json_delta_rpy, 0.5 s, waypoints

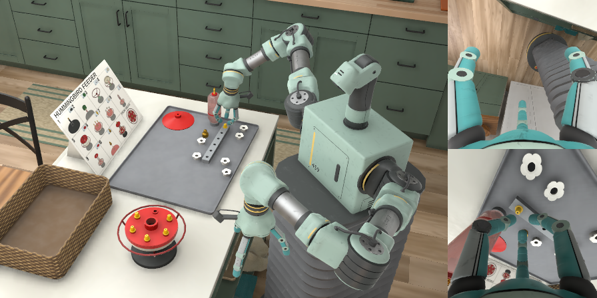R 58 -692 77, 4 -16 -99, 64 77 -10, 26, tips 0 -21 147, 18 11 147, -18 11 146. L 429 142 324, 0 0 -100, 0 -100 0, 142, tips 0 82 147, 71 -41 147, -71 -41 147. Base. Camera 921 884 1362, -37 -68 -63, -88 47 1

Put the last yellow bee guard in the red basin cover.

{"right": {"position": {"x": -10.4, "y": -11.1, "z": -11.6}, "rotation": {"roll": -0.4, "pitch": -0.4, "yaw": -1.1}, "thumb": {"thumb_x": 0.0, "thumb_y": -0.1, "thumb_z": 0.0}, "index": {"index_x": 0.1, "index_y": 0.0, "index_z": 0.0}, "middle": {"middle_x": 0.0, "middle_y": 0.1, "middle_z": 0.0}}, "left": {"position": {"x": 0.4, "y": 0.5, "z": -0.2}}, "base": {"forward": -0.1, "left": 0.4, "turn_left": 0.0}}
